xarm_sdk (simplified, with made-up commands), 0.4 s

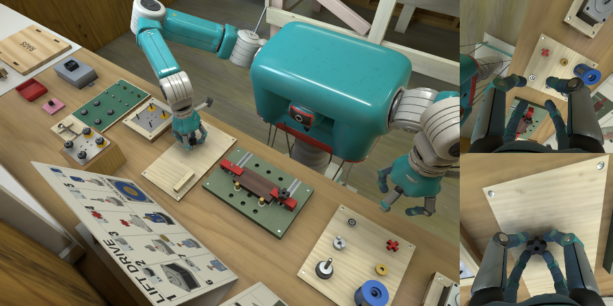R 405 -242 27, -1 0 -100, 84 54 -1, 35, tips 0 -24 123, 24 0 124, 0 24 123, -22 0 123. L 358 315 177, 0 0 -100, 34 94 0, 46, tips 0 29 123, 29 0 123, 0 -30 123, -29 0 123. Base. Camera 768 258 735, -44 -42 -79, -61 79 -7
right.set_servo_cartesian([405.4, -241.7, 26.6, -179.5, -0.1, 122.5])
right.set_gripper_position(233)
right.move_thumb(0.0, -24.2, 123.2)
right.move_index(23.8, 0.0, 123.5)
right.move_middle(0.0, 23.7, 123.5)
right.move_ring(-21.9, 0.0, 123.1)
left.set_servo_cartesian([357.6, 315.0, 176.7, -179.9, 0.2, 160.2])
left.set_gripper_position(307)
left.move_thumb(0.0, 29.3, 123.2)
left.move_index(29.2, 0.0, 122.8)
left.move_middle(0.0, -29.6, 122.8)
left.move_ring(-29.2, 0.0, 122.8)
base.move(0.0, 0.0, 0.0)

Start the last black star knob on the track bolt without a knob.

right.set_servo_cartesian([405.4, -242.2, 28.4, -179.5, -0.1, 122.5])
right.set_gripper_position(88)
right.move_thumb(0.0, -18.0, 123.2)
right.move_index(20.2, 0.0, 123.5)
right.move_middle(0.0, 20.0, 123.5)
right.move_ring(-18.6, 0.0, 123.4)
left.set_servo_cartesian([357.7, 315.0, 176.6, -179.8, 0.2, 160.2])
left.set_gripper_position(310)
left.move_thumb(0.0, 29.6, 123.2)
left.move_index(29.5, 0.0, 122.9)
left.move_middle(0.0, -29.9, 122.9)
left.move_ring(-29.5, 0.0, 122.9)
base.move(-0.1, 0.0, 0.0)
